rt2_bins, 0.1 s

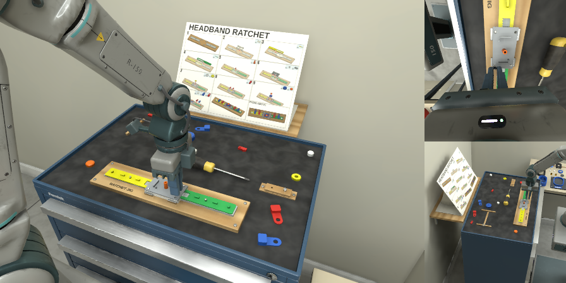R 388 -75 56, 1 0 -100, 99 15 1, 7. Base. Camera -39 -368 538, 74 35 -57, 43 -90 0

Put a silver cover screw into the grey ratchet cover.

0 128 128 128 126 128 130 254 128 128 128
